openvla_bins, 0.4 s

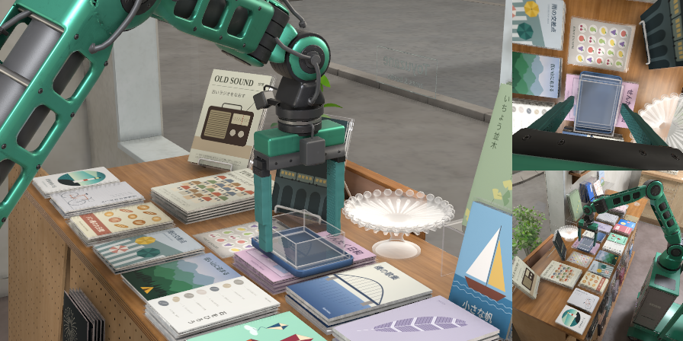R 67 96 1291, 2 95 31, 88 -17 45, 109. Camera 546, -2 -95 -31

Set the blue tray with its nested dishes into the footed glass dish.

128 139 131 128 128 128 216
